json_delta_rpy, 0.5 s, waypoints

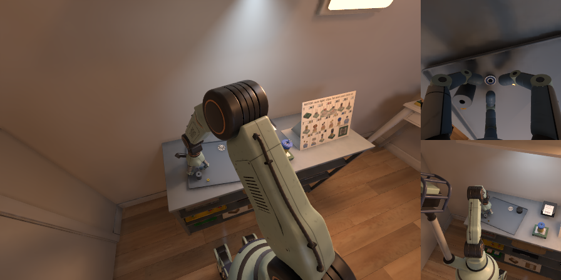R 463 138 817, 1 0 -100, 62 -78 0, 31, tips 0 -24 133, 20 12 132, -20 11 133. Base. Camera 48 186 1515, 64 -20 -74, -30 -95 0

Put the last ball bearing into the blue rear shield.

{"arm": {"position": {"x": -0.7, "y": 0.3, "z": -12.3}, "rotation": {"roll": 0.0, "pitch": -0.1, "yaw": 0.0}, "grip": 0.21, "thumb": {"thumb_x": 0.0, "thumb_y": 0.2, "thumb_z": -0.3}, "index": {"index_x": 0.2, "index_y": 0.2, "index_z": 0.1}, "middle": {"middle_x": -0.3, "middle_y": 0.0, "middle_z": -0.1}}, "base": {"forward": -0.2, "left": 0.0, "turn_left": 0.0}}
